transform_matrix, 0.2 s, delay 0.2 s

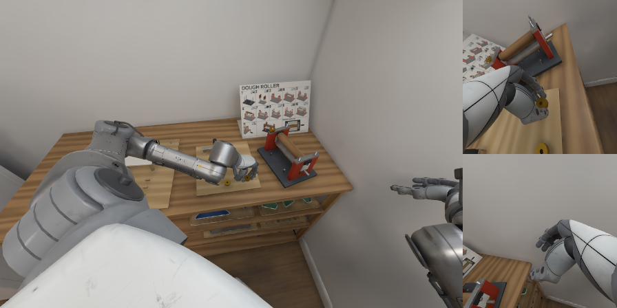R 587 -186 308, 50 50 -70, 70 -71 -1, 50, tips 13 18 134, 25 84 135, 6 84 136, -11 84 132. L 509 246 72, 0 -1 -100, -94 34 0, 21, tips 15 -31 134, 26 -68 135, 7 -70 135, -11 -45 61. Base. Head 36 47. Camera 119 48 690, 55 40 -73, 59 -81 0
right matrix: 0.504 0.704 0.501 0.587 0.492 -0.710 0.503 -0.186 0.710 -0.007 -0.705 0.308; gripper: 0.050; thumb: 0.013 0.018 0.134; index: 0.025 0.084 0.135; middle: 0.006 0.084 0.136; ring: -0.011 0.084 0.132
left matrix: -0.343 -0.939 -0.001 0.509 -0.939 0.343 -0.005 0.246 0.005 -0.001 -1.000 0.072; gripper: 0.021; thumb: 0.015 -0.031 0.134; index: 0.026 -0.068 0.135; middle: 0.007 -0.070 0.135; ring: -0.011 -0.045 0.061
base: 0.000 0.000 0.000
head: 0.630 0.819

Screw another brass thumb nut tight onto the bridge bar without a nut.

right matrix: 0.504 0.704 0.501 0.587 0.493 -0.710 0.503 -0.186 0.710 -0.007 -0.704 0.308; index: 0.025 0.083 0.136
left matrix: -0.251 -0.968 -0.004 0.554 -0.968 0.251 -0.004 0.200 0.005 0.003 -1.000 0.163; gripper: 0.006; thumb: 0.016 -0.044 0.130; index: 0.024 -0.062 0.133; middle: 0.007 -0.063 0.132; ring: -0.011 -0.047 0.060
head: 0.628 0.819
